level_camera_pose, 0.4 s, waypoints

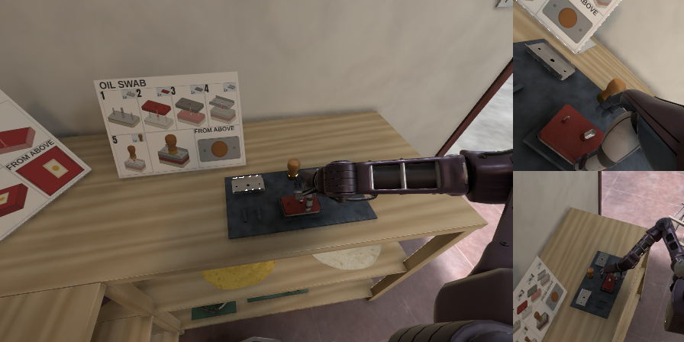R 129 489 372, -3 100 0, -16 0 99, 68, tips 13 -1 105, 20 80 106, 6 80 105, -8 34 54, -18 33 49. Camera 540, 0 72 69, 100 0 0
R532622343497600500484500599068t500500500i500500500m500500500r500500500l500500500

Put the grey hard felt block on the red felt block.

R547617356498600500484500599069i500501500r500500501l501499501
